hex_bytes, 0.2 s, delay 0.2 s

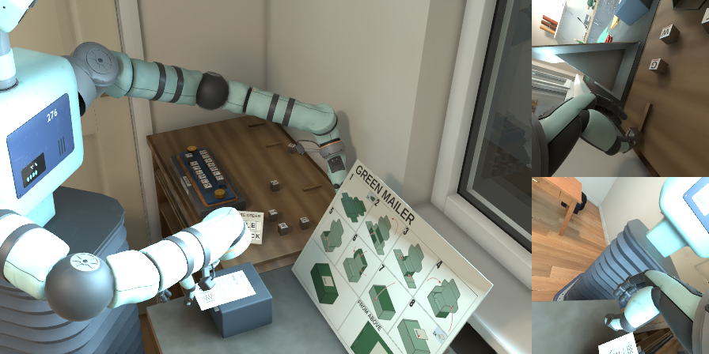R -173 820 833, -3 100 -1, -94 -3 34, 30, tips 12 18 104, 21 61 106, 5 61 105. L 194 874 1232, 31 95 4, -13 0 99, 29, tips 12 -19 104, 20 -60 105, 5 -60 105. Base. Camera 933, 0 55 84, 100 0 0

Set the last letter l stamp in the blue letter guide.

8008008008008008009F48008008008008008008008008007FB80B804800800800A42800800800800800800800800800800800800
